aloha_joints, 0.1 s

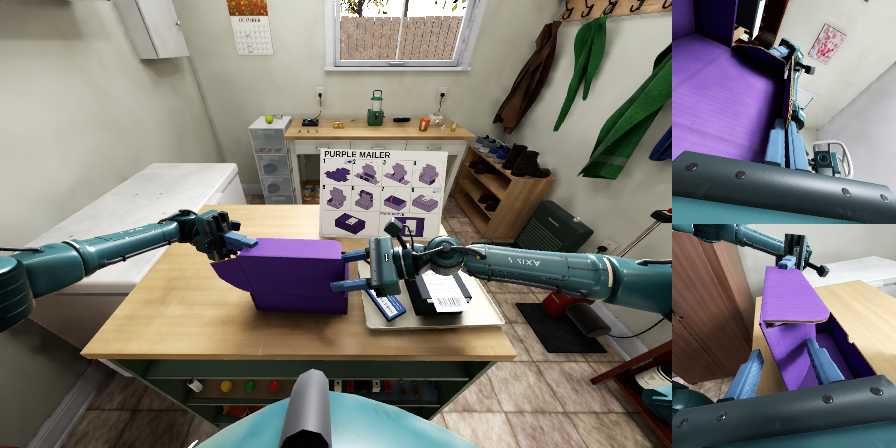R joints 67 57 -90 116 -47 19 -74, 417 -41 165, 18 92 -34, 98 -16 10, 56. L joints 77 37 -102 58 3 98 -13, 466 137 212, -47 -88 8, 19 -1 98, 2. Torso joints 480. Base. Camera 114 -8 540, 78 -7 -63, -9 -100 0
[1.337, 0.653, -1.788, 1.010, 0.059, 1.717, -0.219, 0.02, 1.174, 0.997, -1.573, 2.022, -0.826, 0.337, -1.283, 0.51, 0.480, 0.000, 0.000, 0.000]

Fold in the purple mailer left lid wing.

[1.333, 0.650, -1.788, 1.007, 0.058, 1.714, -0.225, 0.00, 1.202, 0.967, -1.614, 2.033, -0.862, 0.294, -1.237, 0.50, 0.480, 0.000, 0.000, 0.000]
